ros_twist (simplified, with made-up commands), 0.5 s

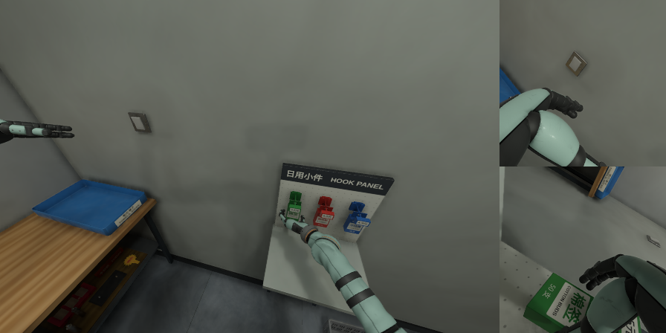R 575 -29 183, 95 2 -30, -1 100 4, 66, tips 12 0 105, 18 78 105, 3 78 105. L 280 467 624, 67 -70 -26, -63 -72 30, 81, tips 13 10 103, 18 -89 104, 3 -89 105. Base. Camera 83 25 750, 80 21 -57, 26 -97 0

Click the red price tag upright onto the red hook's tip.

right_twist: {linear: {x: -0.125, y: -0.002, z: 0.036}, angular: {x: 0.00, y: 0.00, z: 0.00}}
right_gripper: {position: 0.075}
right_thumb: {thumb_x: 0.000, thumb_y: -0.007, thumb_z: 0.000}
right_index: {index_x: 0.000, index_y: 0.009, index_z: 0.000}
right_middle: {middle_x: 0.000, middle_y: 0.007, middle_z: 0.000}
left_twist: {linear: {x: -0.002, y: 0.000, z: 0.000}, angular: {x: 0.00, y: 0.00, z: 0.00}}
left_gripper: {position: 0.081}
left_thumb: {thumb_x: 0.000, thumb_y: 0.000, thumb_z: 0.000}
left_index: {index_x: 0.000, index_y: 0.000, index_z: 0.000}
left_middle: {middle_x: 0.000, middle_y: 0.000, middle_z: 0.000}
cmd_vel: {linear: {x: 0.000, y: 0.000}, angular: {z: 0.000}}
